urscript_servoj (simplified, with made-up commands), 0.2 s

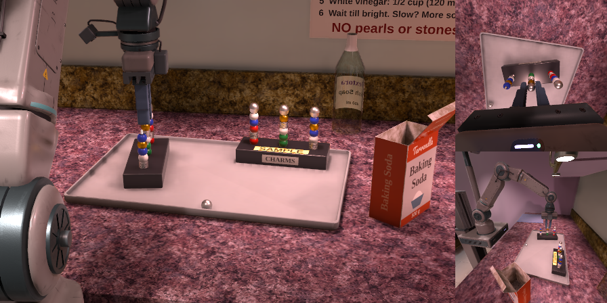R joints -6 33 -6 88 3 59 -99, 617 14 109, 0 -1 -100, 99 14 0, 18. Torso joints 543. Base. Camera -440 -298 494, 91 14 -39, 15 -99 -1
servoj([-0.0986, 0.5794, -0.1031, 1.5392, 0.0594, 1.0294, -1.7304])
rq_move(214)
set_torso([0.543])
set_base([0.000, 0.000, 0.0000])

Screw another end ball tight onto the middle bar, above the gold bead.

servoj([-0.0984, 0.5798, -0.1033, 1.5388, 0.0596, 1.0296, -1.7293])
rq_move(221)
set_base([0.000, 0.000, -0.0003])
